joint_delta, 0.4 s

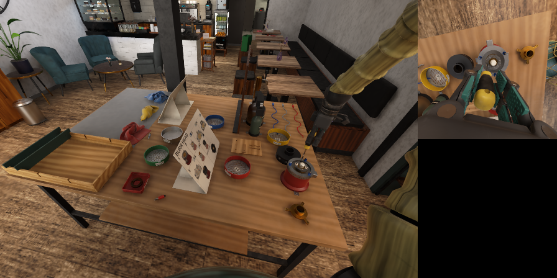R joints 151 29 -30 102 -11 -37 -66, 597 -667 294, 2 0 -100, -57 82 -2, 31. Torso joints 759. Base. Head -16 40. Camera 132 -25 818, 74 -21 -64, -27 -96 0

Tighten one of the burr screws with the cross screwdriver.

R441416445502699495827469 B500500500 E500500
